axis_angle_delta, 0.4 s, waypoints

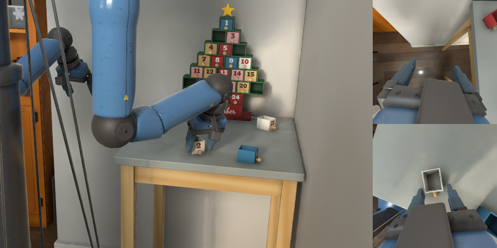R 413 -305 787, 37 30 -88, 63 -78 0, 56. L 549 149 863, 50 -5 -87, -9 -100 0, 94. Base. Camera -852 -651 1259, 91 28 -30, 30 -95 4

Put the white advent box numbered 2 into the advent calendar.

right rotation: -0.77 0.63 -0.10 0.1; gripper: 3.4
left position: 0.0 0.0 0.0; rotation: -0.23 0.97 -0.02 0.2
base: 0.0 0.0 0.0
